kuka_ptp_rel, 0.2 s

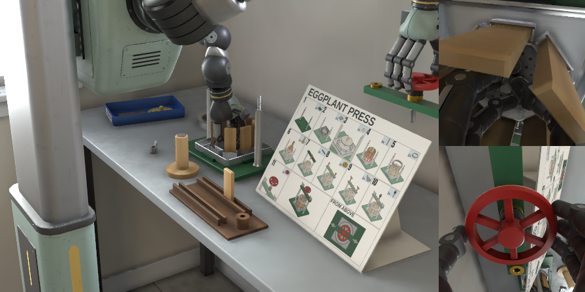R joints 129 38 -134 89 -73 30 -46, 582 -323 363, 0 1 -100, -100 0 0, 93, tips 0 -57 145, 23 48 145, 0 54 146, -23 50 147. L joints 76 45 -111 107 -56 -30 150, 486 223 47, 23 2 -97, -97 -6 -23, 8, tips 0 8 144, 23 0 143, 0 -18 147, -23 2 143. Torso joints 842. Base. Camera -488 -1219 780, 50 77 -39, 84 -54 0

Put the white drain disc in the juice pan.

R: PTP_REL {A1 0.07, A2 0.09, A3 0.02, A4 0.14, A5 -0.02, A6 -0.05, A7 0.05}
R: GRIP(78.4)
L: PTP_REL {A1 0.09, A2 0.08, A3 0.07, A4 0.20, A5 -0.17, A6 -0.03, A7 0.14}
L: GRIP(9.5)
L: SET_thumb({thumb_x 0.0, thumb_y 8.1, thumb_z 3.0})
L: SET_index({index_x 0.0, index_y -1.1, index_z 0.1})
L: SET_middle({middle_x 0.0, middle_y -13.1, middle_z 4.0})
